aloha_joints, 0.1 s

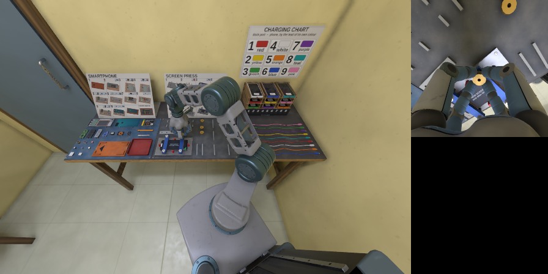R joints 59 -81 35 89 0 56 -135, 551 20 65, 0 0 -100, -92 40 0, 21, tips 0 -20 158, 19 0 159, 0 20 158, -21 0 159. Torso joints 535. Base. Head -27 52. Camera 8 130 717, 55 -28 -79, -45 -89 0
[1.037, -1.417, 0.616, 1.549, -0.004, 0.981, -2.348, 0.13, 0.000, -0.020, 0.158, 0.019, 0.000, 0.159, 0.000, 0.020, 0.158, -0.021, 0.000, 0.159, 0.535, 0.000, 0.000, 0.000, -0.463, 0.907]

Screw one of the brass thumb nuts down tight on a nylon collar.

[1.013, -1.391, 0.602, 1.572, -0.006, 0.970, -1.860, 0.03, 0.000, -0.009, 0.152, 0.003, 0.000, 0.150, 0.000, 0.004, 0.149, -0.004, 0.000, 0.150, 0.535, 0.000, 0.000, 0.000, -0.463, 0.907]
